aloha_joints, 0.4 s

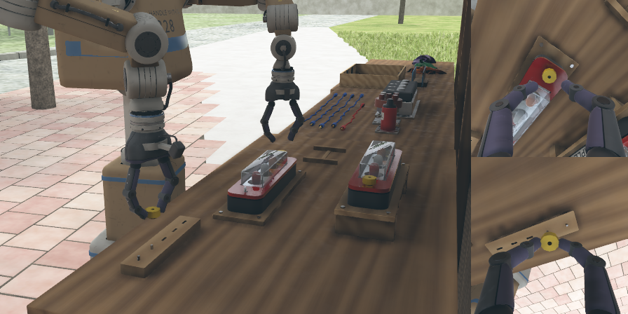R joints 96 92 -118 123 -71 -12 -118, 204 -482 108, 0 0 -100, -54 -84 0, 22, tips 0 -20 146, 0 19 146. L joints 91 -2 -110 81 -71 4 21, 371 59 118, 0 0 -100, 89 46 0, 34, tips 0 26 146, 0 -25 147. Torso joints 640. Base. Camera 545 -1360 476, -20 94 -28, 98 21 0
[1.588, -0.038, -1.912, 1.418, -1.235, 0.062, 0.367, 0.27, 0.000, 0.026, 0.146, 0.000, -0.025, 0.147, 1.673, 1.608, -2.058, 2.153, -1.238, -0.216, -2.062, 0.18, 0.000, -0.020, 0.146, 0.000, 0.019, 0.146, 0.640, 0.000, 0.000, 0.000]

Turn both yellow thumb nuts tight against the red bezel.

[1.588, -0.038, -1.911, 1.421, -1.235, 0.060, 0.369, 0.27, 0.000, 0.026, 0.145, 0.000, -0.025, 0.147, 1.655, 1.425, -2.033, 2.239, -1.258, -0.225, -2.098, 0.06, 0.000, -0.014, 0.144, 0.000, 0.011, 0.143, 0.640, 0.000, 0.000, 0.000]
